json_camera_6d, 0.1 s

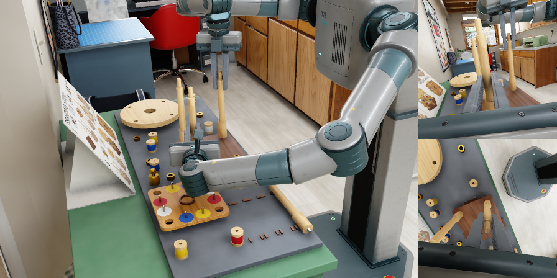R 37 -169 1403, 5 88 48, 97 7 -22, 19. L -45 -30 1286, -6 -48 88, 100 -7 3, 19. Base. Camera 749, -5 -88 -48
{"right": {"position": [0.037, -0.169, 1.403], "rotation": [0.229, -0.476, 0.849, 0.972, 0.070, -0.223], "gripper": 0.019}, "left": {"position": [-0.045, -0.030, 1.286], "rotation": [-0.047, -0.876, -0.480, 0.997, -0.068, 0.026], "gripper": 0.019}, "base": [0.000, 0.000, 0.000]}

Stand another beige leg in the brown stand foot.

{"right": {"position": [0.037, -0.169, 1.403], "rotation": [0.451, -0.448, 0.772, 0.891, 0.180, -0.417], "gripper": 0.000}, "left": {"position": [-0.044, -0.028, 1.287], "rotation": [-0.047, -0.877, -0.478, 0.997, -0.068, 0.027], "gripper": 0.000}, "base": [0.000, 0.000, 0.000]}
